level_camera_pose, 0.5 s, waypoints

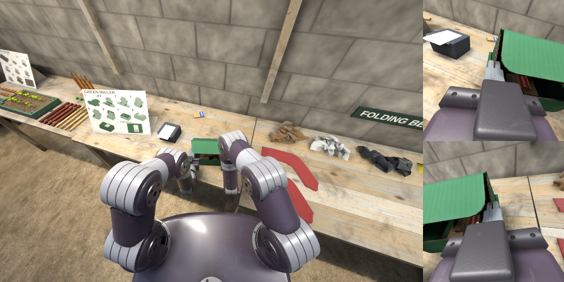R 103 718 492, 5 14 99, 100 0 -5, 2. L -108 719 498, 3 14 99, 100 -2 -2, 2. Base. Head 0 51. Camera 1651, 0 78 62, 100 0 0
R526679373505514599600500495002 L473680375503514599600498498002 B500500500 E500500

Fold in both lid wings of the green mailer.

R526683371504517598600501495018 L473683374503517599600499497000 E499500
